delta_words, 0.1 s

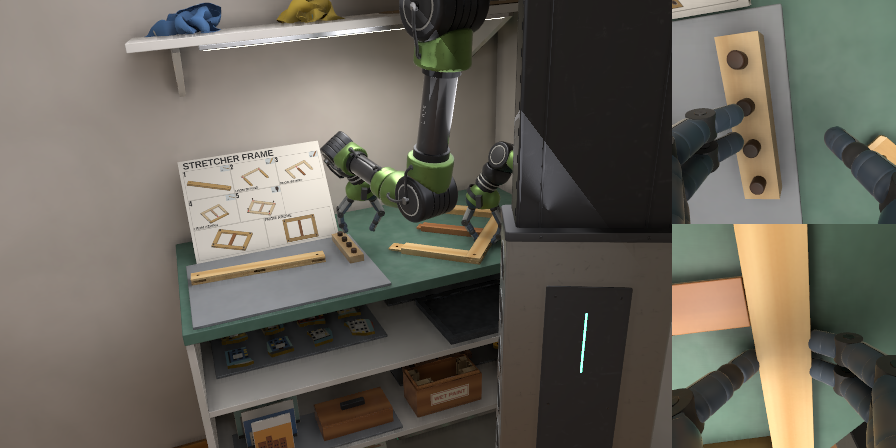R 358 643 1401, 6 100 -3, 88 -7 -46, 32, tips 0 -25 145, 12 25 146, -12 25 146. L 13 591 1423, -15 98 12, 99 14 9, 59, tips 0 39 145, 12 -37 146, -12 -37 146. Base. Camera 662, -3 38 93, 100 9 0

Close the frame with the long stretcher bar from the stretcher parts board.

R down 2 tipaway 0 close 15t500520493i500481494m500483494 L left 86 up 11 near 31 tipaway 7 cw 18 tipleft 16 open 1t500500500i500500500m500500500 B500500500
